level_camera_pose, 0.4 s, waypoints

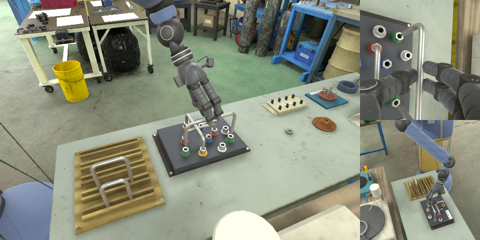R 87 404 514, 44 82 -36, 30 -51 -81, 4, tips 0 -14 176, 15 12 178, -15 12 178. Camera 562, -1 63 78, 100 1 0
R522601379544582464530449419004t500500500i500500500m500500500

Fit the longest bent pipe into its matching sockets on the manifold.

R521603379545582464530449419000t500522489i500484493m500484492
